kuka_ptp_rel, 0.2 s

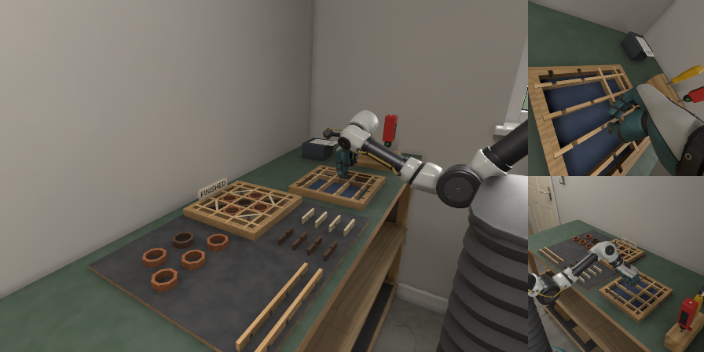R joints 30 -7 82 -33 -84 43, 572 -256 68, 0 0 -100, 70 -72 0, 13, tips 15 33 124, 23 61 126, 6 61 125, -10 40 66, -21 39 59. Torso joints 396. Base. Camera 107 706 469, 61 -70 -36, -76 -65 -2

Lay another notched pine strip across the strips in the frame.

PTP_REL {A1 -0.10, A2 0.08, A3 0.20, A4 0.12, A5 -0.07, A6 -0.06}
GRIP(12.9)
SET_base({forward -11.1, left 7.9, turn_left 4.84})
